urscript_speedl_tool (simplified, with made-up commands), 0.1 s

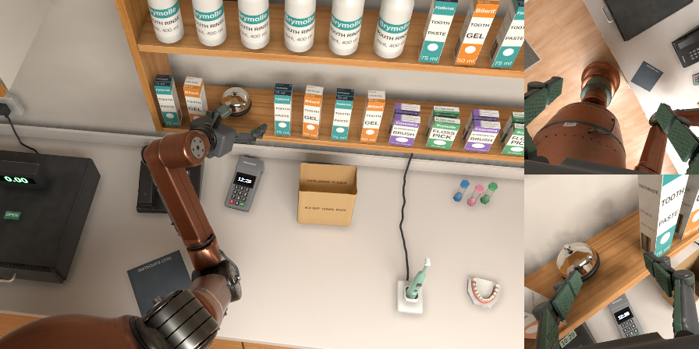R -83 1118 872, 44 55 71, 85 0 -52, 101. L -587 857 474, 0 100 0, 79 0 61, 138. Camera 1488, -3 84 53, 100 3 0

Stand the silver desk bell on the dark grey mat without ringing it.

right: speedl(in_tool([0.008, -0.028, 0.030, 0.36, 0.03, -0.25]), a=5)
right: rq_move(69)
left: speedl(in_tool([0.000, 0.000, 0.000, 0.00, 0.00, 0.00]), a=5)
left: rq_move(0)
